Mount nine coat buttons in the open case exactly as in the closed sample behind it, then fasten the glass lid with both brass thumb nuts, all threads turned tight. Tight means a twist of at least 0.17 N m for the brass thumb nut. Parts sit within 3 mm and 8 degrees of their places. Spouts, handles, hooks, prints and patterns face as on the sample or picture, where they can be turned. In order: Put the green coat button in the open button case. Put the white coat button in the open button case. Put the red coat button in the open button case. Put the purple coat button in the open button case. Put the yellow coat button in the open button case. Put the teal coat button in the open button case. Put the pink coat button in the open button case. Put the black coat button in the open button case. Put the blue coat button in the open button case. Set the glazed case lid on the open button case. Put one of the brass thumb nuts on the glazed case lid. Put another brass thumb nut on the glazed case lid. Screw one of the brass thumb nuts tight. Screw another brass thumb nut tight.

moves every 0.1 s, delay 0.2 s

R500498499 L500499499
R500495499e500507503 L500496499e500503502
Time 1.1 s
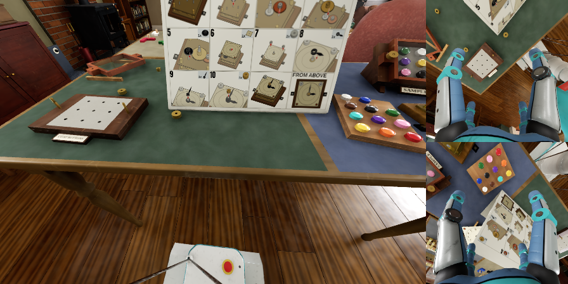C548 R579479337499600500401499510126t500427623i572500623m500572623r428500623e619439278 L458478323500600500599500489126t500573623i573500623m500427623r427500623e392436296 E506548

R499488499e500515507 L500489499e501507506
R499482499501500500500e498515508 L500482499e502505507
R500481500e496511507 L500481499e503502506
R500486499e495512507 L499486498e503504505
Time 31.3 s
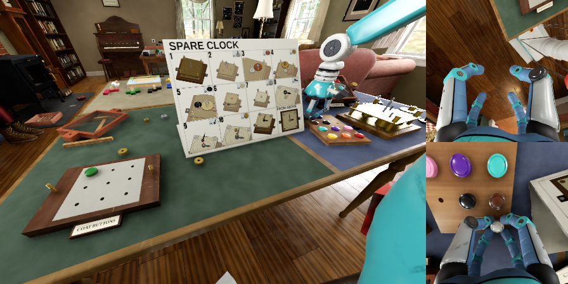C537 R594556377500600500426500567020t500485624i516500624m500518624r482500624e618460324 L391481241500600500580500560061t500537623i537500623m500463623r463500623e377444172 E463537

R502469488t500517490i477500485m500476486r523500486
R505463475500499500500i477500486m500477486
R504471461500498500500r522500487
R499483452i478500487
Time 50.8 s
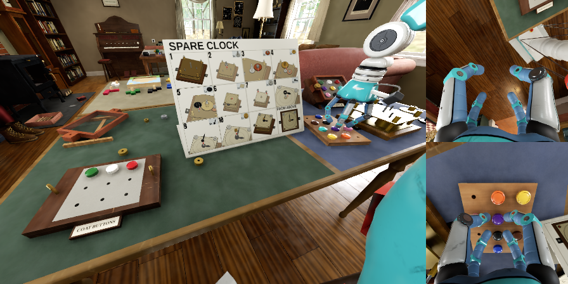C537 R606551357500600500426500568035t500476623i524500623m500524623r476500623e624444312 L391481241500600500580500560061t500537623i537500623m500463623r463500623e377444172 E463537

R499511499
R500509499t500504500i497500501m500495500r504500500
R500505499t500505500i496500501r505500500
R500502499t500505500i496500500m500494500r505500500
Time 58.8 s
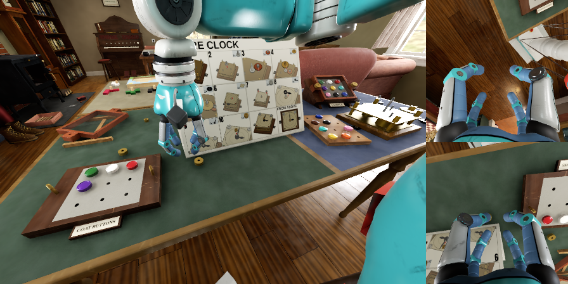C537 R493541314499600500418499558035t500476623i524500623m500524623r476500623e564486342 L391480241500600500580500560061t500537623i537500623m500463623r463500623e377444172 E463537

R551499515
R551499514500501499500
R550499514500502499500
R550499514
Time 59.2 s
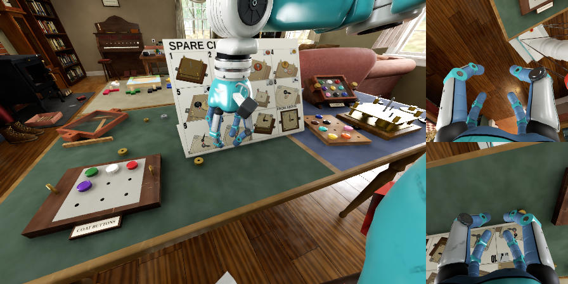C537 R516542321499600500420499560035t500476623i524500623m500524623r476500623e589479340 L391480241500600500580500560061t500537623i537500623m500463623r463500623e377444172 E463537

R551499514499501500500
R551498515500502500500
R551498515500502500500
R550499514500502500500
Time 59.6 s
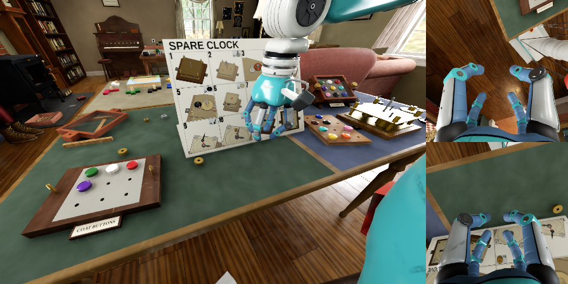C537 R538542328500600500421500562035t500476623i524500623m500524623r476500623e610466330 L391480241500600500580500560061t500537623i537500623m500463623r463500623e377444172 E463537

R550499514
R551499515500502499500
R551499515
R551499515500502500500
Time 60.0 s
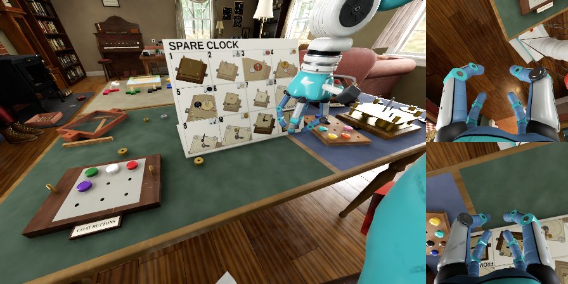C537 R560541334500600500423500564035t500476623i524500623m500524623r476500623e621448317 L391480241500600500580500560061t500537623i537500623m500463623r463500623e377444172 E463537

R551499515
R550501514500502500500
R544510513
R536518511500501500500
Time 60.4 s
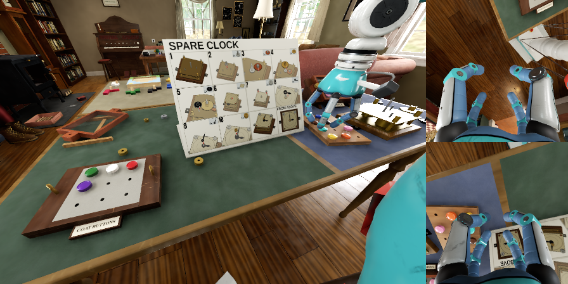C537 R582542341500600500425500566035t500476623i524500623m500524623r476500623e624436308 L391480241500600500580500560061t500537623i537500623m500463623r463500623e377444172 E463537

R521521506500501500500
R508518502500502500500
R501510499
hold
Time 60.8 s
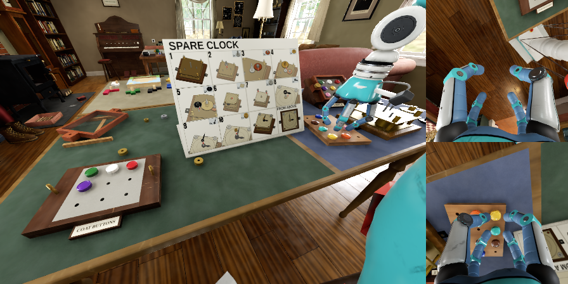C537 R595549345500600500426500567035t500476623i524500623m500524623r476500623e624440310 L391480241500600500580500560061t500537623i537500623m500463623r463500623e377444172 E463537

hold
hold
R500505500
R501511500
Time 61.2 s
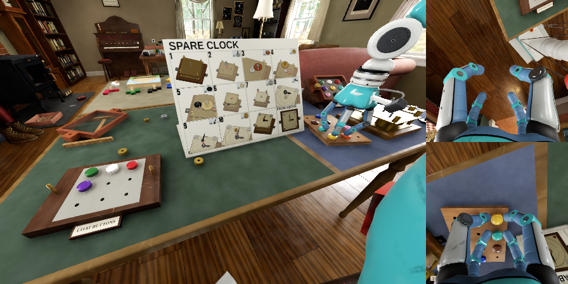C537 R595551345500600500427500568035t500476623i524500623m500524623r476500623e624440310 L391480241500600500580500560061t500537623i537500623m500463623r463500623e377444172 E463537

R501512499
R500509499t500504500i496500500m500495500r505500500
R500505499t500505500i495500500
Rt500505500i495500500m500494500r505500500
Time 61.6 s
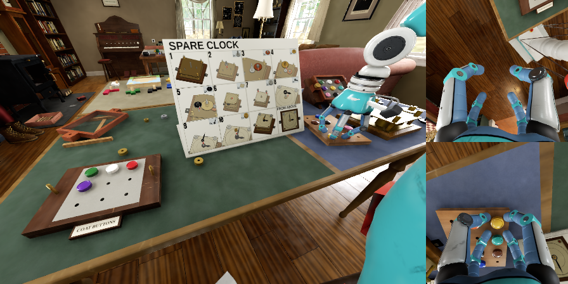C537 R595556345500600500427500568034t500476623i524500623m500524623r476500623e624444312 L391480241500600500580500560061t500537623i537500623m500463623r463500623e377444172 E463537

Rt500505500i495500500m500494500r505500500
R500501499t500505500i495500500m500494500r505500500
Rt500505500i494500500m500494500r505500500
R501501499t500500499i494500500m500499500
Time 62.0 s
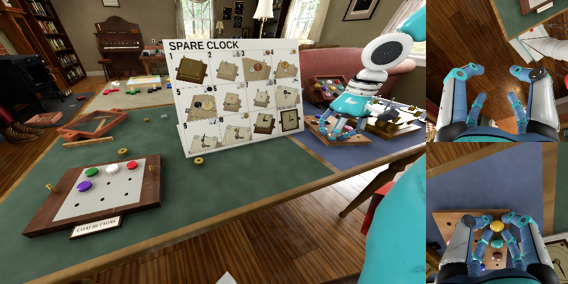C537 R595556345500600500427499568022t500483623i519500623m500518623r482500623e624444312 L391480241500600500580500560061t500537623i537500623m500463623r463500623e377444172 E463537

R501501499t500507496i491500495m500490495r509500495
R501500499t500513493i482500490m500481490r518500490
R501492499t500518490i476500484m500475484r525500484
R500481499500498500500r524500485
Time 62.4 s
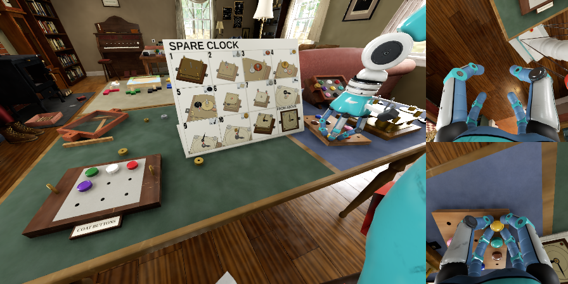C537 R595556345500600500427499568019t500484623i516500624m500516623r484500623e624444312 L391481241500600500580500560061t500537623i537500623m500463623r463500623e377444172 E463537

R493468498i477500486m500476485r523500486
R485462496500498500500t500516491
R471471491
R457484486500498500500
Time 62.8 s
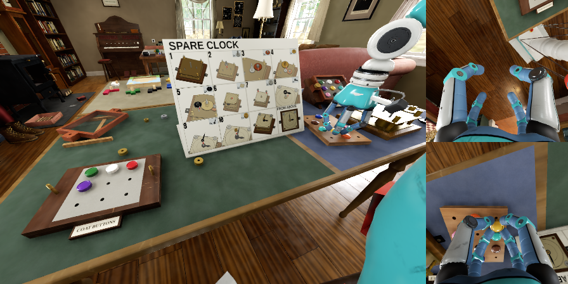C537 R593547344500600500425500566017t500485623i515500623m500516623r484500623e624436308 L391480241500600500580500560061t500537623i537500623m500463623r463500623e377444172 E463537

R450494485500498500500
R449498485500498500500
R449499484500498500500
R449499484500498500500
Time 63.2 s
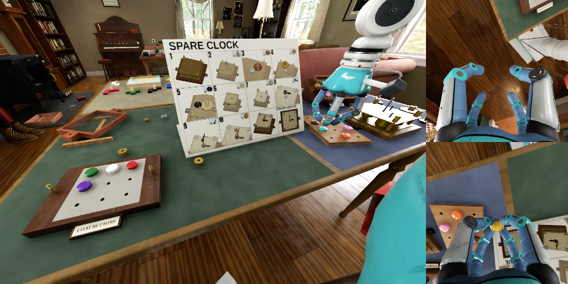C537 R575541339500600500424500564017t500485623i515500623m500516623r484500623e623442313 L391480241500600500580500560061t500537623i537500623m500463623r463500623e377444172 E463537

R449499485e483537530
R450499485500498501500
R449498485
R449499484500498500500
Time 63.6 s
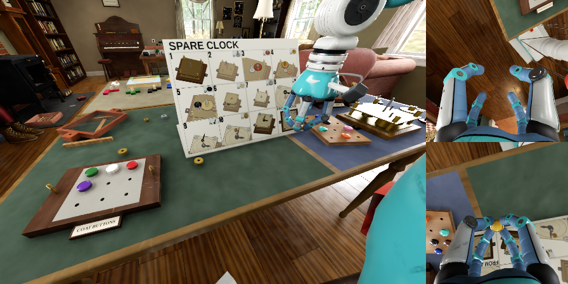C537 R552541332500600500422500562017t500485623i515500623m500516623r484500623e616458325 L391480241500600500580500560061t500537623i537500623m500463623r463500623e377444172 E463537

R450499484
R450499484500498500500
R449499484
R449499484500498501500
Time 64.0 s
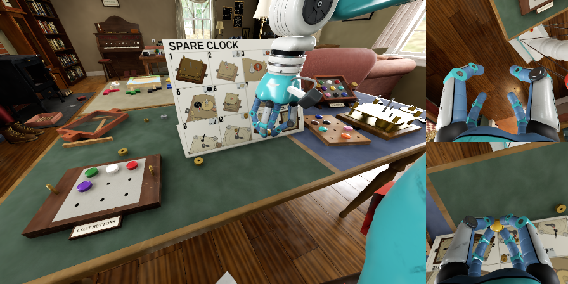C537 R530541325500600500420500560017t500485623i515500623m500516623r484500623e597475337 L391481241500600500580500560061t500537623i537500623m500463623r463500623e377444172 E463537

R449499485
R449499484500498500500e441516507
R449499484501498500500e441512503
R449499484e444509499
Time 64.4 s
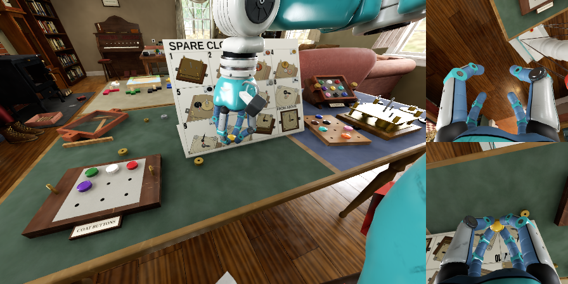C537 R507541318500600500419500558017t500485623i515500623m500516623r484500623e573485342 L391481241500600500580500560061t500537623i537500623m500463623r463500623e377444172 E463537

R450499484500498501500
R450498484
R449498484500498500500
R449499484
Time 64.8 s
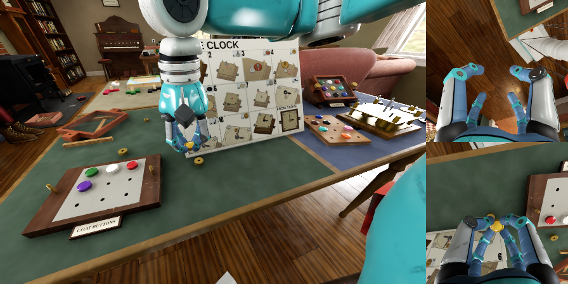C537 R485541311500600500417500556017t500485623i515500623m500516623r484500623e548488340 L391481241500600500580500560061t500537623i537500623m500463623r463500623e377444172 E463537

R449499485500498501500
R450500485500498501500
R453505485501498501500
R460511487501498501500
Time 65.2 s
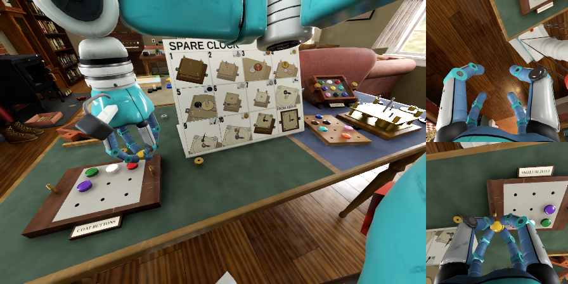C537 R462541305500600500416500554017t500485623i515500623m500516623r484500623e527489331 L391481241500600500580500560061t500537623i537500623m500463623r463500623e377444172 E463537

R475515492500498501500
R490515497
R499509499
R501502499500499500500
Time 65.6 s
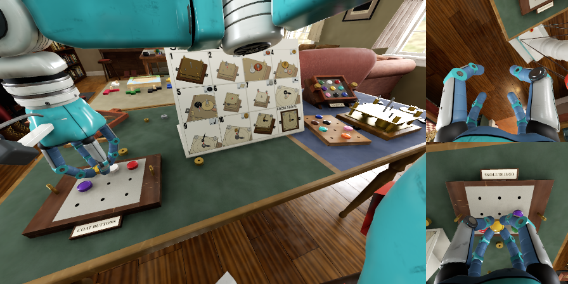C537 R448547300500600500414500551017t500485623i515500623m500516623r485500623e516491324 L391481241500600500580500560061t500537623i537500623m500463623r463500623e377444172 E463537

hold
hold
R500506500
R500512500
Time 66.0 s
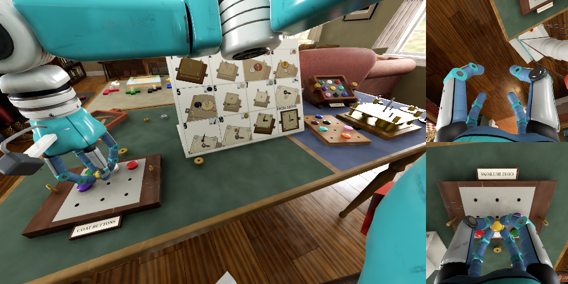C537 R448548300500600500414500551017t500485623i515500623m500516623r484500623e516491323 L391481241500600500580500560061t500537623i537500623m500463623r463500623e377444172 E463537

R500512500
R500509500
R501507500
R501505499
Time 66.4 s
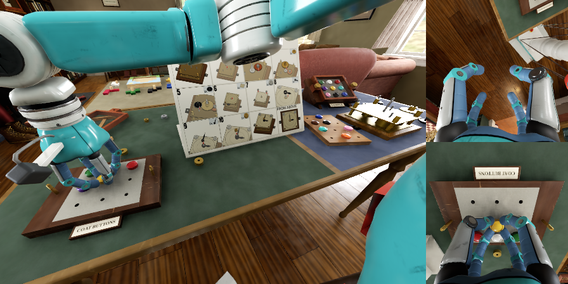C537 R447553300500600500414500551017t500485623i515500623m500516623r484500623e516494322 L391481241500600500580500560061t500537623i537500623m500463623r463500623e377444172 E463537

R500503499
hold
hold
R500499500t500508496i488500494m499487494r512500494
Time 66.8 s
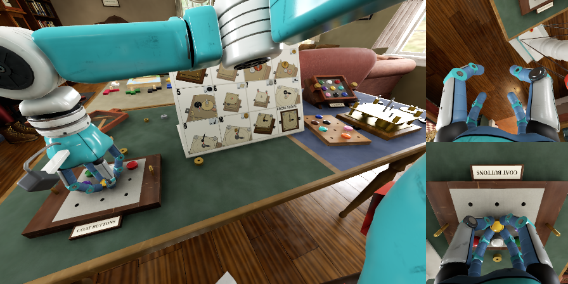C537 R447555300500600500414500551018t500485623i515500623m500516623r484500623e516495322 L391481241500600500580500560061t500537623i537500623m500463623r463500623e377444172 E463537

Rt500501500i499500500m500499500r501500500
Rt500498500i501500500m500501500r499500500
R501499499t500497500i502500500m500503500r497500500
R501499499t500497499i503500499m500503499r497500499
R501496500t500494500i507500500m500506500r494500500
R501488500500501500500i507500500m500506500r494500500
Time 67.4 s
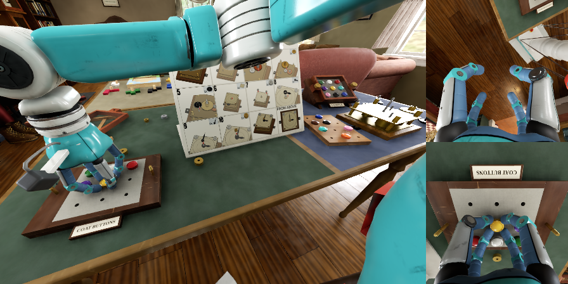C537 R447555300500600500414500551024t500481623i518500623m500518623r482500623e516495322 L391481241500600500580500560061t500537623i537500623m500463623r463500623e377444172 E463537

R502479500500502500500
R512470503500502500500i502500500e508485514
R524467507500502500500
R538477512500502500500
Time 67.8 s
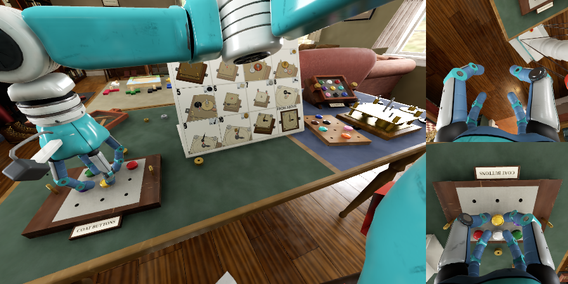C537 R449547301500600500415500552034t500476623i524500623m500524623r476500623e518491325 L391481241500600500580500560061t500537623i537500623m500463623r463500623e377444172 E463537

R549490515
R554497516500502499500
R554499516
R553499515500502500500
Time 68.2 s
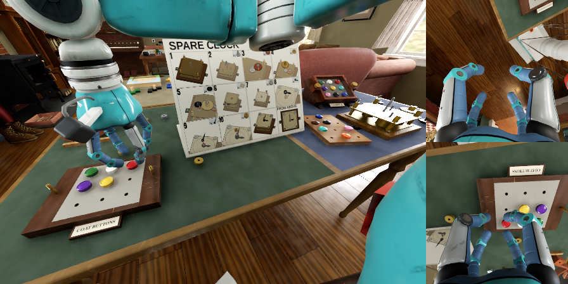C537 R469541307500600500416500555035t500476623i524500623m500524623r476500623e535489336 L391480241500600500580500560061t500537623i537500623m500463623r463500623e377444172 E463537

R553499515
R553499516500502499500
R553499516
R553498516499502500500e558485502
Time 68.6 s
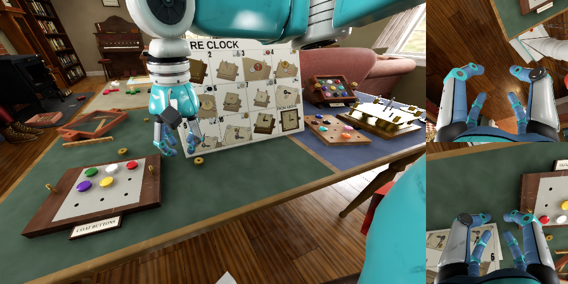C537 R492541314500600501418499557035t500476623i524500623m500524623r476500623e559488341 L391480241500600500580500560061t500537623i537500623m500463623r463500623e377444172 E463537

R553499516
R553499516500502499500
R553499516
R553499516500502500500
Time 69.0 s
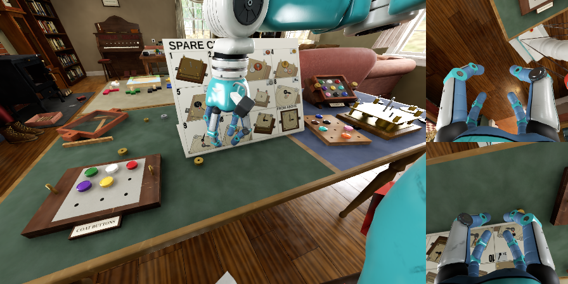C537 R515541322500600500419500559035t500476623i524500623m500524623r476500623e585481341 L391480241500600500580500560061t500537623i537500623m500463623r463500623e377444172 E463537

R553499516
R553498516500501500500
R553498516500502499500
R552499516
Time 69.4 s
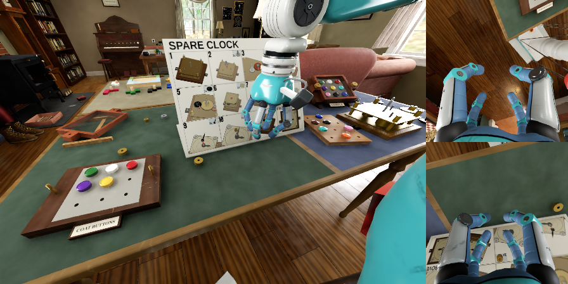C537 R538541329499600500421500561035t500476623i524500623m500524623r476500623e608468331 L391480241500600500580500560061t500537623i537500623m500463623r463500623e377444172 E463537

R553499516500502500500
R553499517500502500500
R553499517500502500500
R553499516499502500500
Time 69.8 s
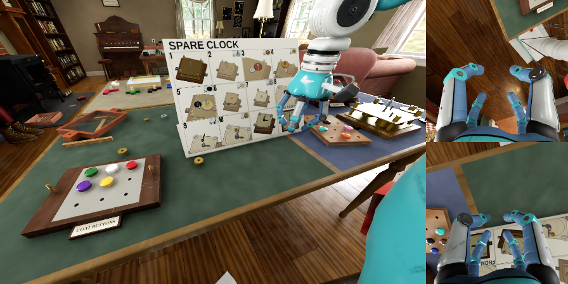C537 R561541337500600500422500563035t500476623i524500623m500524623r476500623e621450318 L391480241500600500580500560061t500537623i537500623m500463623r463500623e377444172 E463537

R553499517500502500500
R552499518500502500500
R549501519
R537510524500501499500
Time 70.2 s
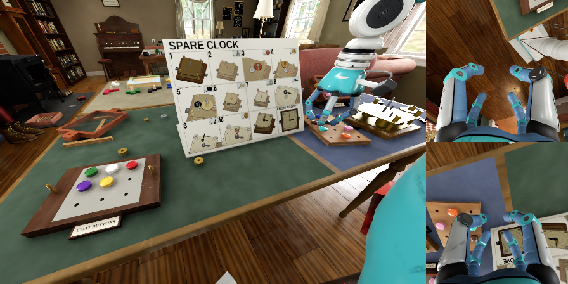C537 R584541344499600500424500565035t500476623i524500623m500524623r476500623e623438309 L391480241500600500580500560061t500537623i537500623m500463623r463500623e377444172 E463537

R522519527500502499500
R509522521500502500500
R501518512
R499509504
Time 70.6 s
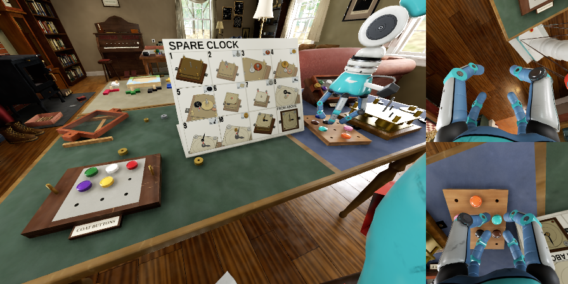C537 R595548354500600500426500567035t500476623i524500623m500524623r476500623e624443312 L391480241500600500580500560061t500537623i537500623m500463623r463500623e377444172 E463537

hold
R500499500
hold
R500500500500501500500
R500504500
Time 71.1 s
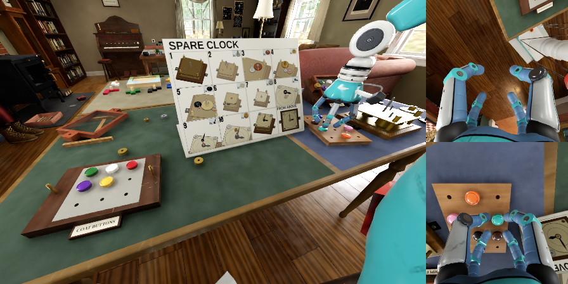C537 R595551356500600500426500567035t500476623i524500623m500524623r476500623e623446313 L391480241500600500580500560061t500537623i537500623m500463623r463500623e377444172 E463537

R500510499
R500511499
R500509499t500504500i496500500m500496500r504500500
R500505500t500505500
